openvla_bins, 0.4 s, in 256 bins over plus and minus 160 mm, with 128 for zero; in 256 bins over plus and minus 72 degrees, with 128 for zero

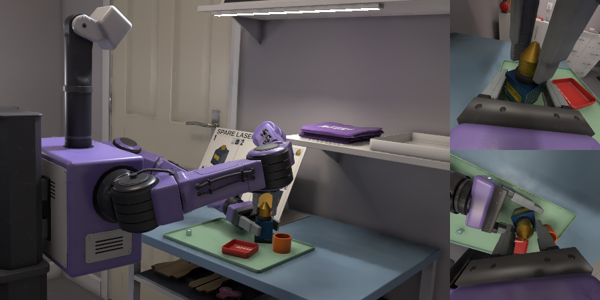R 115 171 1472, -5 99 16, 99 7 -13, 44. L 119 223 1472, 66 34 -67, -73 8 -67, 70. Base. Camera 499, 5 -99 -16

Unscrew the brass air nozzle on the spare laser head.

128 128 128 124 206 141 120 128 128 128 128 128 128 164 128 128 128
